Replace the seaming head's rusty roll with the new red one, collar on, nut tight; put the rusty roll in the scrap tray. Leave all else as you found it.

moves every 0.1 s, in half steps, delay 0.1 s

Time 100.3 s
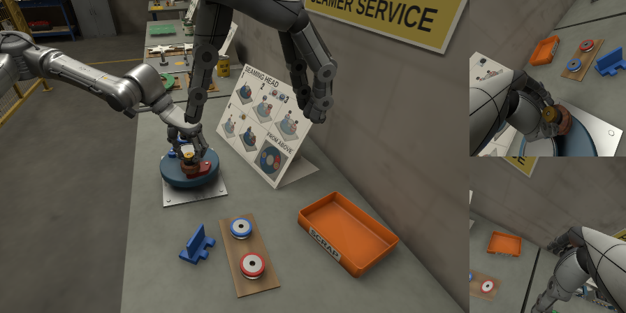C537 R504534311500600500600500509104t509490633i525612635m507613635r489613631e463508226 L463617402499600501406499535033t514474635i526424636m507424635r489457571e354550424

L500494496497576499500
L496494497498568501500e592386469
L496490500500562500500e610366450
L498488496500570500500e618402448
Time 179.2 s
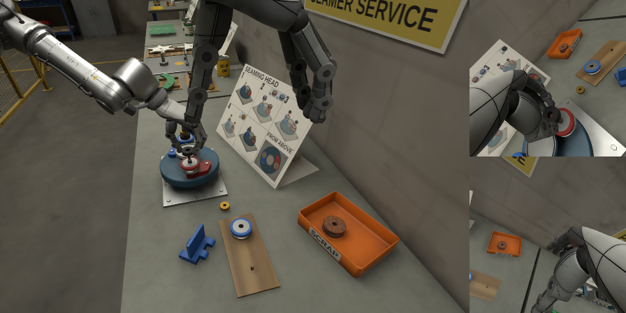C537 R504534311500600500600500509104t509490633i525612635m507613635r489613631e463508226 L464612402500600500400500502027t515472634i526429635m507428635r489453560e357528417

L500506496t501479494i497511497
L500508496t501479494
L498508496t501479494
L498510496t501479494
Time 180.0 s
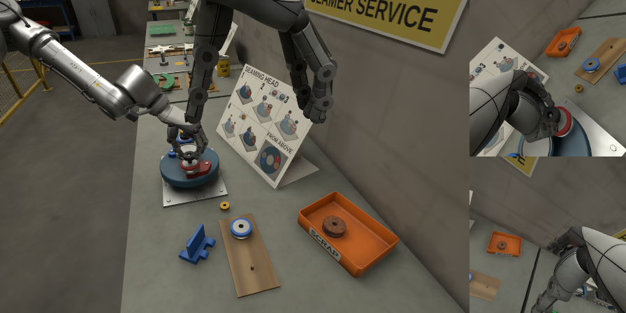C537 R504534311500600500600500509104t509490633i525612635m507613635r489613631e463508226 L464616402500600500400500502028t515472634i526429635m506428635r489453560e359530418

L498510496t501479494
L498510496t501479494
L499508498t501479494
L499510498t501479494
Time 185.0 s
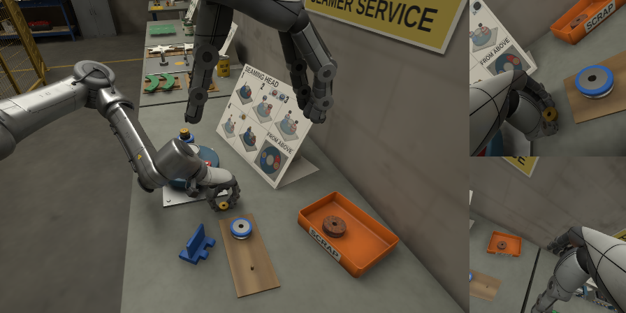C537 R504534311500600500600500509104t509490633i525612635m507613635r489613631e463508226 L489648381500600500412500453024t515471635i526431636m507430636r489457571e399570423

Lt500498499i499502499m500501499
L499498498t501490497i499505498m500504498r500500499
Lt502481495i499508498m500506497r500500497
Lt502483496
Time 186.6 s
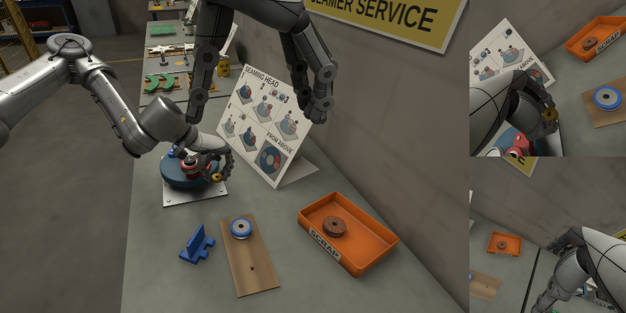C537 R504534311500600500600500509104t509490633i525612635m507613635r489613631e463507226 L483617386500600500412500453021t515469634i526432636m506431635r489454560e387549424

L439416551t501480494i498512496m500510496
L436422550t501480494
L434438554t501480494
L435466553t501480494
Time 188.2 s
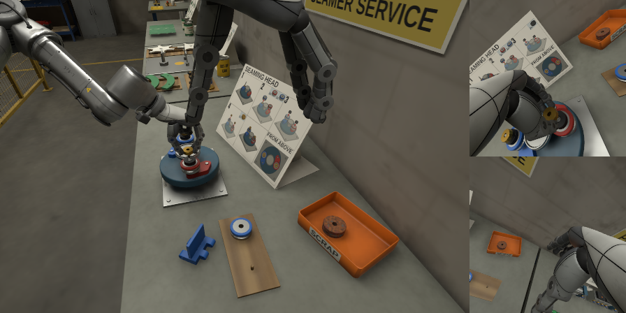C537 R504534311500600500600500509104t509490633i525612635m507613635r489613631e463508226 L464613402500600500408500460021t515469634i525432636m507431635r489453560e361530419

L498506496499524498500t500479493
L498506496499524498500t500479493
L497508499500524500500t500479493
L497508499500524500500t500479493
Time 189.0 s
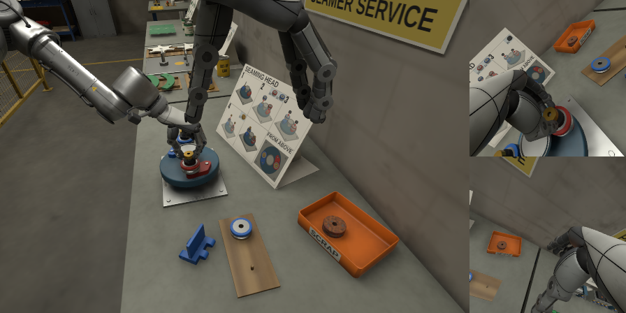C537 R504534311500600500600500509104t509490633i525612635m507613635r489613631e463508226 L464616402500600500401500488021t515469634i525432635m507432635r489453560e359529418

Lt500479494
Lt500479494
Lt500479494
L497498499500504500500t500479494
L496500500500524500500t500479494
L496500500500548500500t500479493
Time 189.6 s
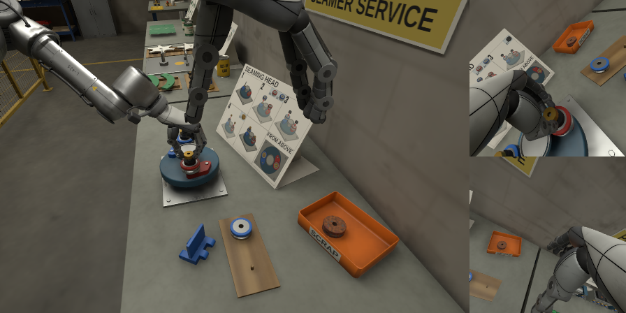C537 R504534311500600500600500509104t509490633i525612635m507613635r489613631e463508226 L464616402500600500400500491021t515469634i525432635m507432635r489453560e359529418

L496498500500560500500t500479494
L498500501500562500500t499480494
L498500501502562499500t499480494
L498498501500562500500t499480494
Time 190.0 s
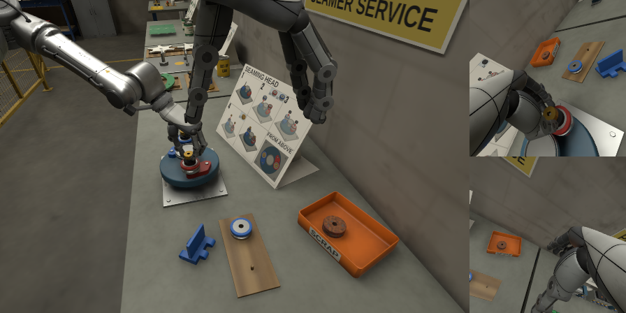C537 R504534311500600500600500509104t509490633i525612635m507613635r489613631e463508226 L464616402500600500408500538021t515468634i526431636m507431635r489453560e361529419

L497498499501566502500t499481494
L499498498501582502500t499481494
L499498498500600500500t499481494
L499498498498610501500t499481494
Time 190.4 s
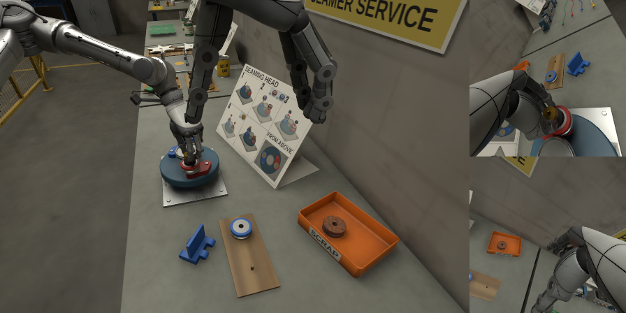C537 R504534311500600500600500509104t509490633i525612635m507613635r489613631e463508226 L464616402501600501445500584021t516468634i526431636m507430635r489453560e370536422

L499498498499612503500t499481494
L498498496501612502500t499481494
L498498496501612502500t499481494
L498498496501612502500t499481494e599540490
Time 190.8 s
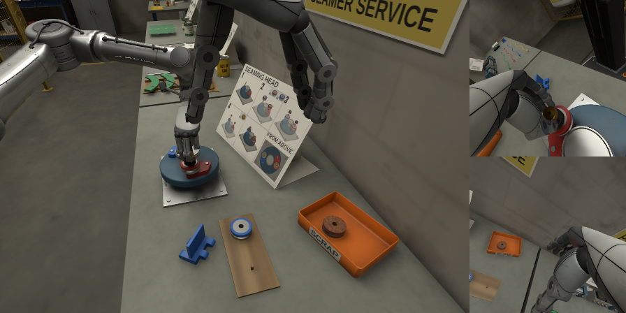C537 R504534311500600500600500509104t509490633i525612635m507613635r489613631e463508226 L464616402501600500524500597021t515468634i525431636m507431635r489453560e389547423

L498498496501612502500t499481494i499512496
L498498496503612501500t499480494
L496498497503608501500t499480494
L497498499504570503500t499480494
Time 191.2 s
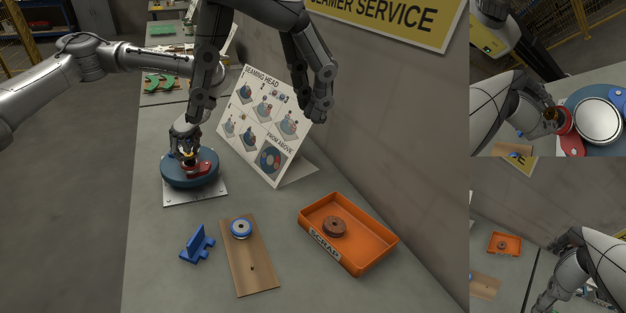C537 R504534311500600500600500509104t509490633i525612635m507613635r489613631e463508226 L464616402501600499587500550021t515469634i527432635m507431635r489453560e403552421

L497498499504528503500t499479494
Lt499479493m499509497
Lt499479493
Lt499483495i498508498m500507498
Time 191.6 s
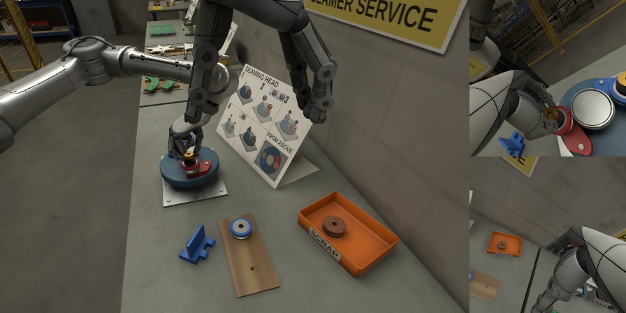C537 R504534311500600500600500509104t509490633i525612635m507613635r489613631e463508226 L464616402500600500592500539021t515469634i527432635m506431635r489453560e405553420

Lt499494498i499503499m500503499
L496496497t500501500i501500500m501500500
Li500499500m500499500
L497496499500494500500t500501500i500499500
L499498498500458500500i500499500m500499500e494490501
L498498496500416500500t500502500i500497500m500497499
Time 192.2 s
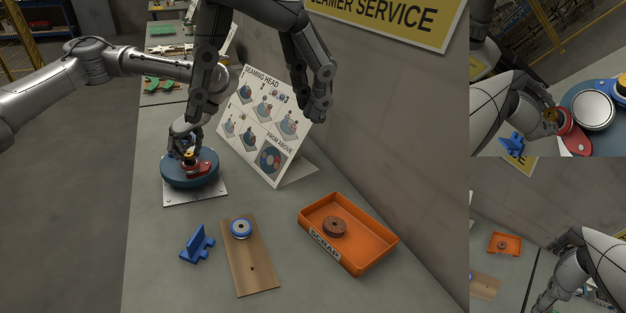C537 R504534311500600500600500509104t509490633i525612635m507613635r489613631e463508226 L464616402500600500590500543025t515472634i527431635m507430636r489453560e404552421

L496496497499394498500t499504500i500494500m500495499r500501503
L497496499499388498500i499495500m500495500r500501505
L497496499499386498500t500501500m500497500r500501506
L499496498499386498500r500501506
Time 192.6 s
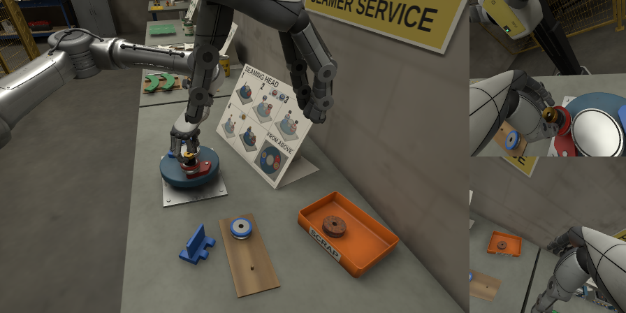C537 R504534311500600500600500509104t509490633i525612635m507613635r489613631e463508226 L464616402499600501535500594034t514475634i526425635m507424635r489454564e390547423

L498494496499386498500r500501505
L498496496498386496500r500502504
L497496499500388496500
L497496499501392497500
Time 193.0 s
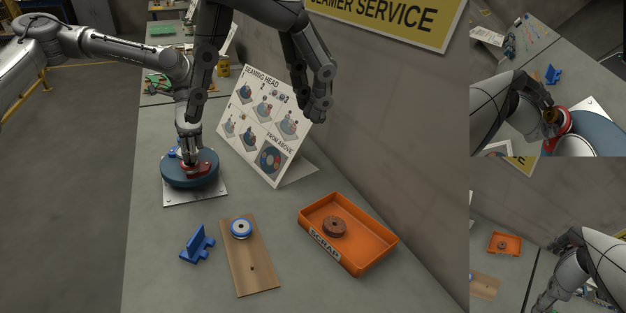C537 R504534311500600500600500509104t509490633i525612635m507613635r489613631e463508226 L464616402499600501453499588034t514474634i526425635m507424635r489456570e371537422

L496496497501406497500r500500501
L498496496500424496500
L500498496500434496500e469480489
L500498496500436496500
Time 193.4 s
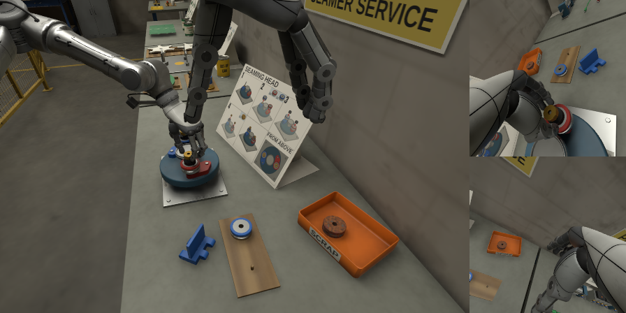C537 R504534311500600500600500509104t509490633i525612635m507613635r489613631e463508226 L464616403498600501412498548034t514474634i526425635m507424635r489457571e363530419

L499496494500438496500
L497498490499438498500
L496498493499438498500
L499498494501424497500
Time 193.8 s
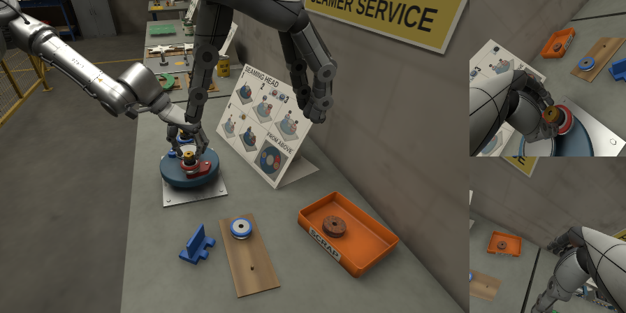C537 R504534311500600500600500509104t509490633i525612635m507613635r489613631e463508226 L464616402498600500400498497034t514474634i526425635m507424635r489456571e359528418

L500498496501404497500
L501496497501392497500
L499498498502388499500
L499498498501386502500
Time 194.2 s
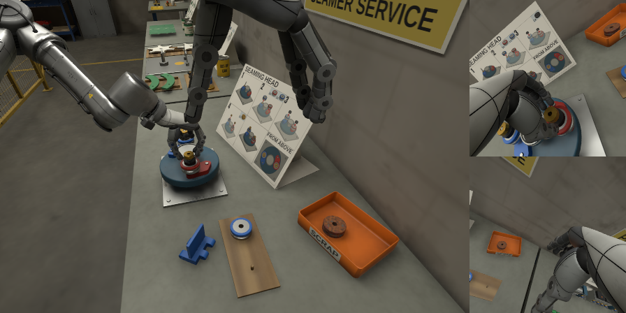C537 R504534311500600500600500509104t509490633i525612635m507613635r489613631e463508226 L464616403501600499427500432034t514474634i526425635m507424635r489456571e369537422

L500498496502388504500e618578516
L499500494502388504500
L497498495502390504500
L496498493503422505500e579534491
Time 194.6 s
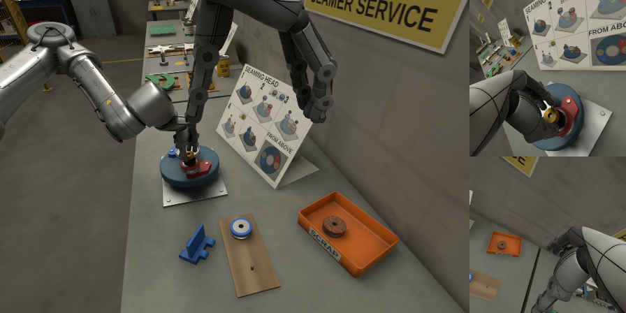C537 R504534311500600500600500509104t509490633i525612635m507613635r489613631e463508226 L464616403502600499501499400034t514475634i526425635m507424635r489456571e391550424

L496498493501466506500
L497498495
hold
Lt500499500i500501500
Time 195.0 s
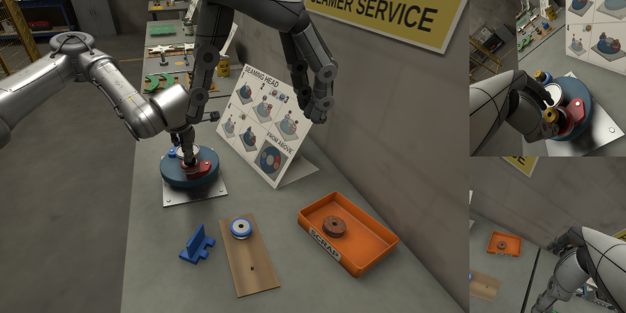C537 R504534311500600500600500509104t509490633i525612635m507613635r489613631e463507226 L464616402500600500526500404034t514475634i526425635m507424635r489456571e396552423

L499498498500500500500t501496500i500504500m500503500
Lt501495500i500505500m500504500
Lt501495500i500505500m500504500
Lt500501500i500505500m500504501
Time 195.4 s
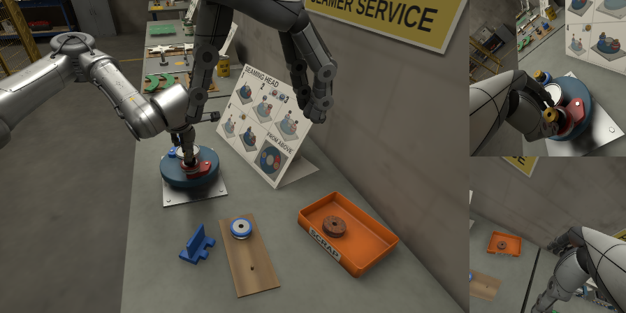C537 R504534311500600500600500509104t509490633i525612635m507613635r489613631e463507226 L464616402500600500526500403028t515472634i526429635m507427635r489456571e396552423

Lt500501500i500505500m500504501
Li500501500m500505500
Lm500506500
L498498496500502500500t500496499i499503499m500502499
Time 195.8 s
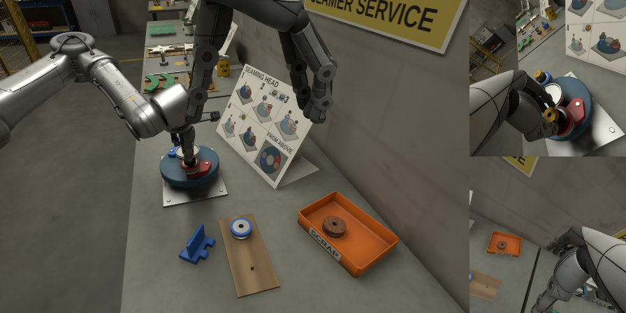C537 R504534311500600500600500509104t509490633i525612635m507613635r489613631e463507226 L464616403500600500526500404026t515473635i526432636m507431636r489456571e396552423

L498498496500534500500t501487497i499507498m500504498r500500498
L498498496500578500500t502482495i498509497m500507496r500500497
L496498497499604498500t501483496i499509498r500500497
L496496497499612498500t501482495i498510497m500508496r500500497
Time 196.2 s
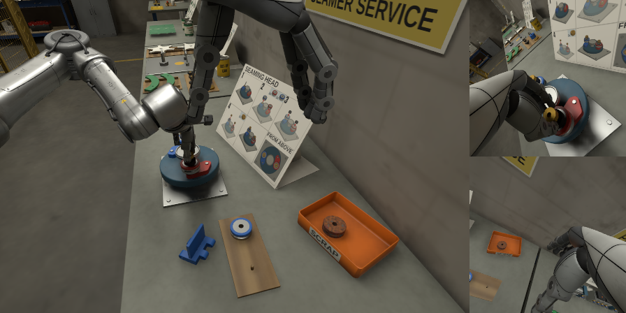C537 R504534311500600500600500509104t509490633i525612635m507613635r489613631e463507226 L464616402499600500490500401022t515471634i526433635m507432635r489456569e384547424

L496496497501614497500t502480494i498511497m499509496r500500497
L496498497501614497500t502479494m499510496r500500497
L496496497499614498500t502479494r500500497
L495496498497612499500t501479494i498512496r500499497e437450475
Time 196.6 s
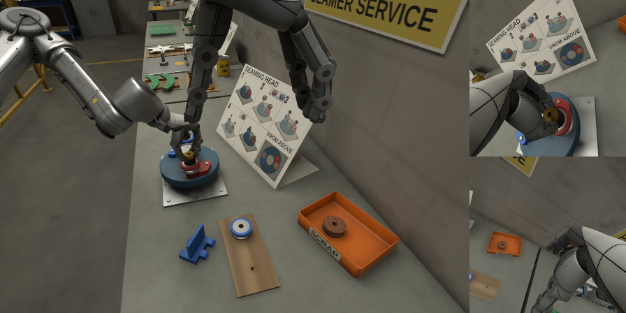C537 R504534311500600500600500509104t509490633i525612635m507613635r489613631e463507226 L464616402499600501419499441022t515470634i526432636m506432635r489456565e365533420

L495496498497598499500t501480494r500499497
L496496500498578496500t501480494r500499497
L496496500498566496500t501480494r500499498
L496496502499562498500t501480494
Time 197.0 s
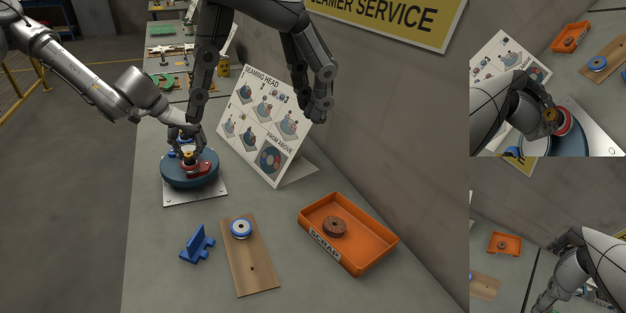C537 R504534311500600500600500509104t509490633i525612635m507613635r489613631e463508226 L464616402499600500400499504021t515470634i526432636m506432635r489455562e359528418

L496498502500560500500t501481494r500498499
L497498499500562500500t500481494i498514496
L497498499500564500500t500481494
L497498499499572503500t500481494
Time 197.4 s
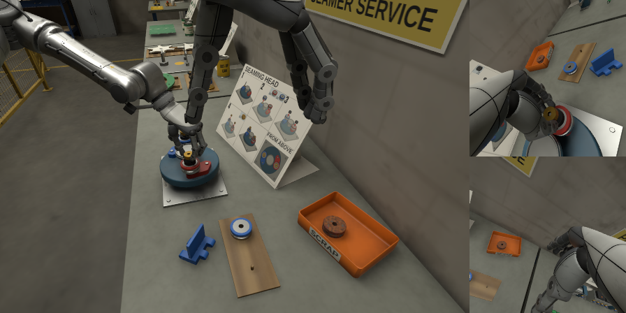C537 R504534311500600500600500509104t509490633i525612635m507613635r489613631e463508226 L464616402500600500412500548021t515469634i526432636m506432635r489453560e363531419

L497496499499590503500t500481494i497514495
L499496498499604503500t500482495
L499498498498610501500t500482495
L497496499500614500500t500481495
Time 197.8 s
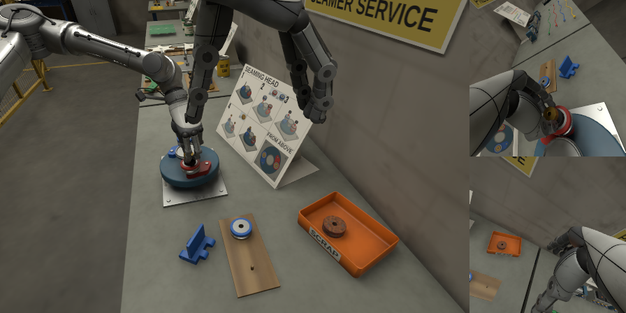C537 R504534311500600500600500509104t509490633i525612635m507613635r489613631e463508226 L464616402500600500461500592021t515469634i526432636m506432635r489453560e377540423

L497496499501614502500t500481494
L499496498502612504500t500481494
L499498498501612502500t500481494
L496498497501614502500t499481494e583538485
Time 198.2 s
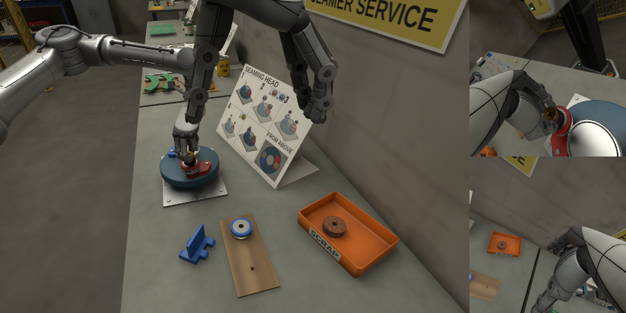C537 R504534311500600500600500509104t509490633i525612635m507613635r489613631e463508226 L464616402501600500533500595021t515469634i526432636m506432635r489453560e391549423

L497496499503614501500t499481494
L499496498504592503500t499480494e555512484
L499496498504548503500t499480494
Lt499480494
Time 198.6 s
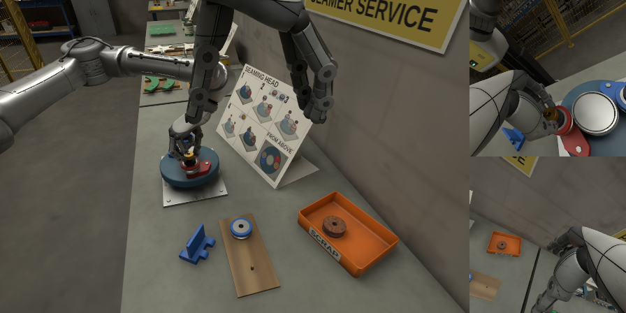C537 R504534311500600500600500509104t509490633i525612635m507613635r489613631e463508226 L464616402500600500591500541021t515470634i526433635m506432635r489453560e405554420

L497496499500502500500t499480494
Lt499480494
Lt499480494
Lt499489497i499507498m500505498
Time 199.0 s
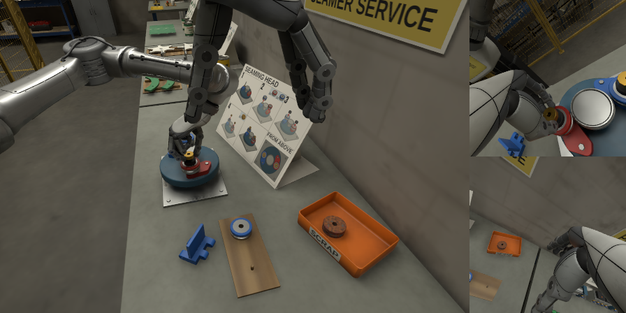C537 R504534311500600500600500509104t509490633i525612635m507613635r489613631e463508226 L464616402500600500592500538021t515470634i526433635m506432635r489453560e405554420

Lt500499500i500501500m500501500
Lt500501500i500499500m500499500
hold
L499498498500478500500t500501500i500499500m500499500
L498498496500436500500
L496498497500402500500t499504500i500496500m500496500
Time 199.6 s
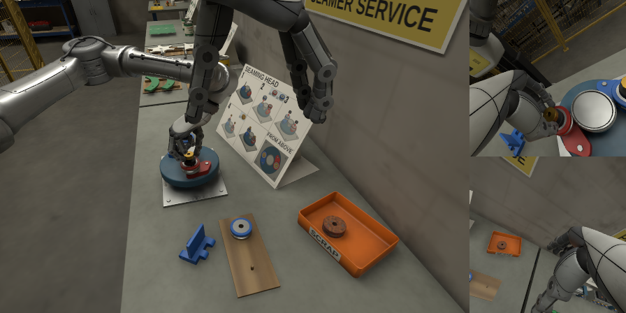C537 R504534311500600500600500509104t509490633i525612635m507613635r489613631e463508226 L464616402500600500582500557026t515472634i526430636m506430636r489453560e403553421

L497496499500388500500i499493499m500493499r500502505
L497496499499386498500t500502500m501495499r500503507
L498496496499386498500i500497500m501498500r500503507
L498494496499386498500t500499500r500501506
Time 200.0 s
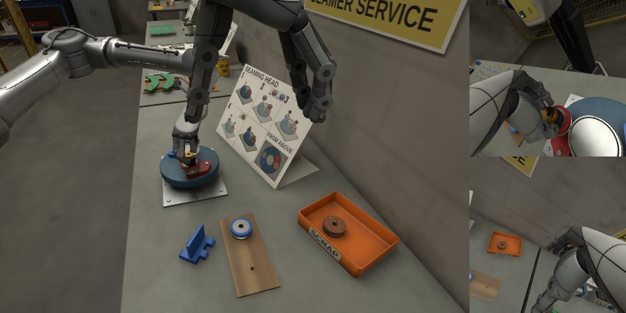C537 R504534311500600500600500509104t509490633i525612635m507613635r489613631e463508226 L464616402499600501514499599035t514475634i525424635m507424635r489456567e387547424

L496494497499388498500i500501500
L496496497498388496500
L497498499500390496500r500500501
L497498499501398497500
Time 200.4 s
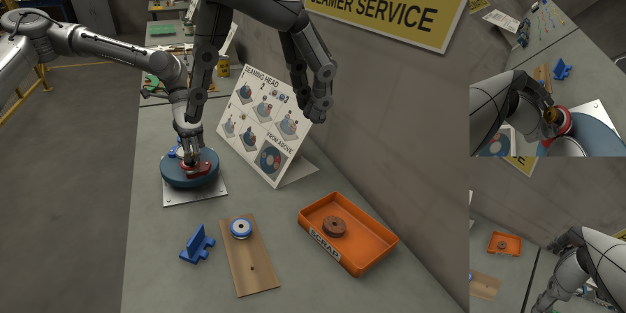C537 R504534311500600500600500509104t509490633i525612635m507613635r489613631e463508226 L464616403498600501437498577034t514474634i526425635m507424635r489456571e369535422

L498496496498416496500
L497496495500430496500
L498498496501436497500e475484491
L499498494501438497500
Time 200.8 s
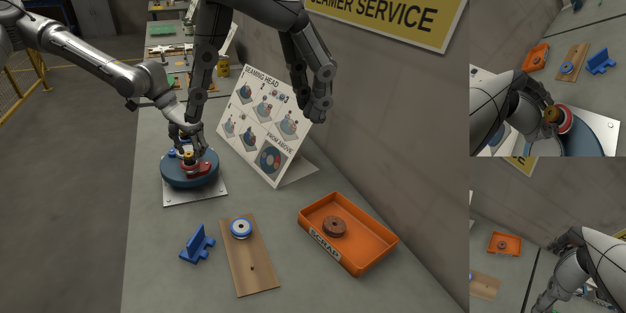C537 R504534311500600500600500509104t509490633i525612635m507613635r489613631e463508226 L464616403498600500405498532034t514474634i525425635m507424635r489456571e361529418

L498496492500440496500
L496498493501440497500
L497498495499434498500
L500500496499416498500
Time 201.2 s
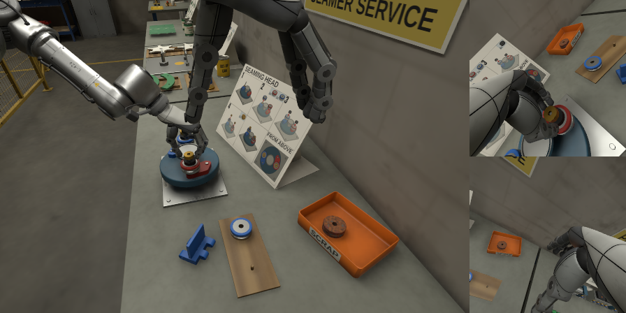C537 R504534311500600500600500509104t509490633i525612635m507613635r489613631e463508226 L464616402499600500401499486034t514474634i526425635m507424635r489456571e360528418

L500500496501398497500
L501498497502388499500
L499496498502386499500
L498498496501388502500
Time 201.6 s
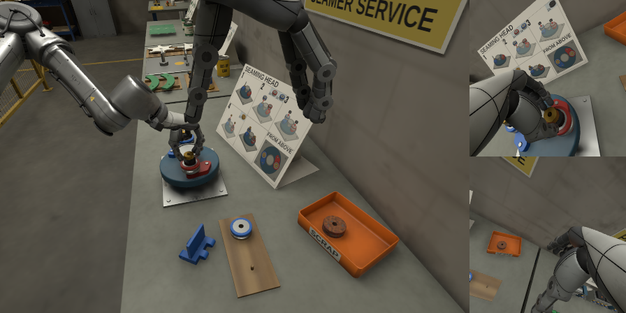C537 R504534311500600500600500509104t509490633i525612635m507613635r489613631e463508226 L464616403501600499441500419034t514474634i525425635m507424635r489456571e372539423

L497500495502388504500
L497500495502388504500e617564498
L497498495503400505500
L498496492501440506500
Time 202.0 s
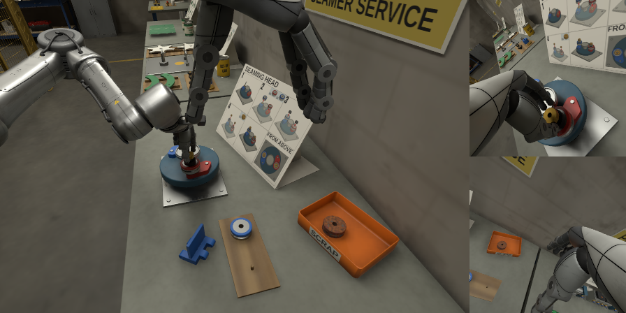C537 R504534311500600500600500509104t509490633i525612635m507613635r489613631e463508226 L464616403502600500517499401034t514474634i526425635m507424635r489456571e393551423

hold
L495498496
L496498497501500502500
hold
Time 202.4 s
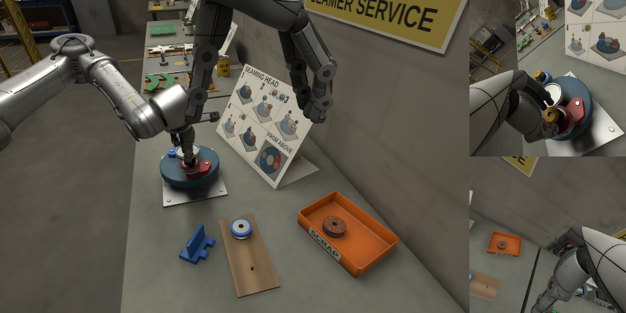C537 R503534311500600500600500509104t509490633i525612635m507613635r489613631e463508226 L464616402500600500526500403034t514474634i526425635m507424635r489456571e396553423

L499498498
Lt500498500i500501500m500502500
Lt501495500i500504500m500505500
Lt501495500m500505500
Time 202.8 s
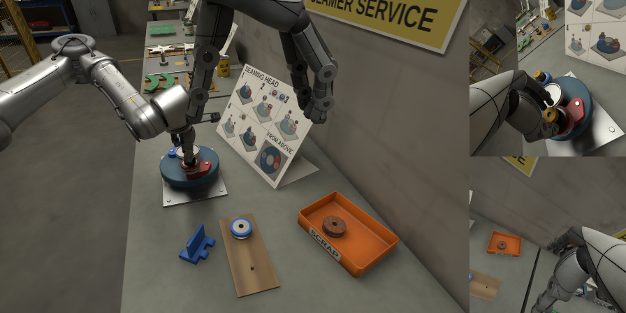C537 R504534311500600500600500509104t509490633i525612635m507613635r489613631e463508226 L464616402500600500526500403032t515473634i525425635m507425635r489456571e396553423

Lt501495500i500504500m500505500
Lt500501500i500504500m500505500
Li500504500m500502500
L499498498500498500500i500502500m500500499
